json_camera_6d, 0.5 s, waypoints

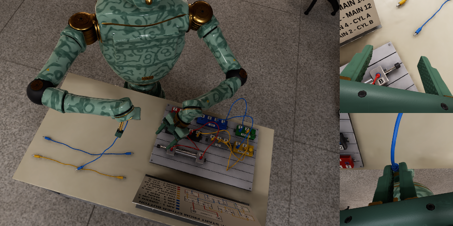R -178 12 1100, -7 12 99, -100 -4 -6, 10. L -26 114 1109, -54 62 56, -57 -77 30, 71. Base. Camera 2083, 9 -42 -90
{"right": {"position": [-0.178, 0.012, 1.100], "rotation": [-0.030, 0.993, -0.118, -0.997, -0.038, -0.062], "gripper": 0.010}, "left": {"position": [-0.026, 0.114, 1.109], "rotation": [-0.614, 0.161, -0.773, -0.572, -0.765, 0.295], "gripper": 0.071}, "base": [0.000, 0.000, 0.000]}

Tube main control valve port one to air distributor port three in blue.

{"right": {"position": [-0.171, 0.006, 1.015], "rotation": [0.704, 0.659, -0.266, -0.707, 0.613, -0.353], "gripper": 0.000}, "left": {"position": [-0.089, 0.079, 1.153], "rotation": [-0.615, 0.162, -0.771, -0.573, -0.764, 0.296], "gripper": 0.071}, "base": [0.000, 0.000, 0.000]}
